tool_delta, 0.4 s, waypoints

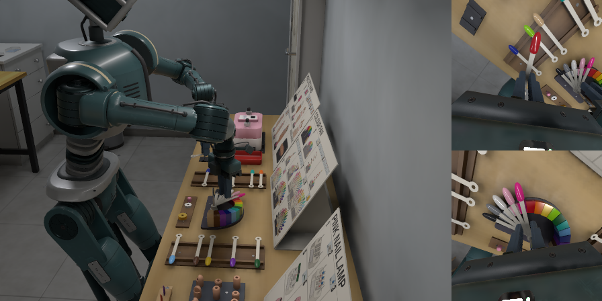R -11 723 1284, 1 100 0, 60 -1 -80, 17. L -78 664 1470, 1 100 0, 43 0 -90, 8. Base. Camera 781, 0 41 91, 100 1 0

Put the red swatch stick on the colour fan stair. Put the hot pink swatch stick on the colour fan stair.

R470528443500500547503 L500501500500500500492 B500500500
